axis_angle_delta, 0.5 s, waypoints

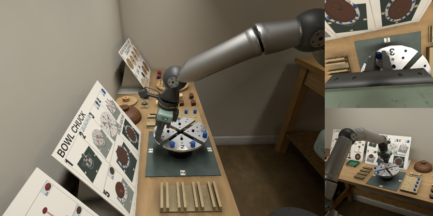R 739 -49 109, 26 -2 -96, -6 -100 0, 15. Base. Camera 715 541 556, 1 -87 -50, -100 0 -2

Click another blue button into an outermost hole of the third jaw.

position: 0.0 0.0 -0.4; rotation: 0.10 0.99 -0.03 0.3; gripper: 0.0
base: 0.0 0.0 0.0
